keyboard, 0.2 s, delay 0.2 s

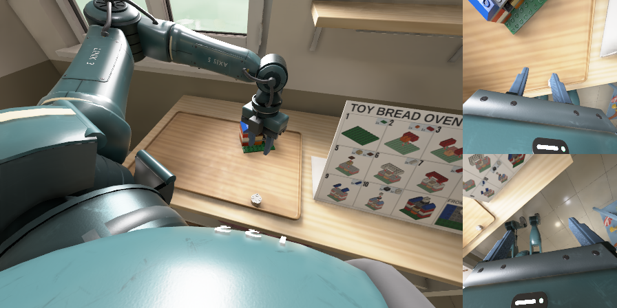R 438 166 33, 0 100 0, 77 0 -64, 110. L 83 356 356, 0 100 -1, 74 0 -67, 44. Base. Head 40 48. Camera 496, 0 74 67, 100 0 0

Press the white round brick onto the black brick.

L> a3 f27 s37 k1 q8
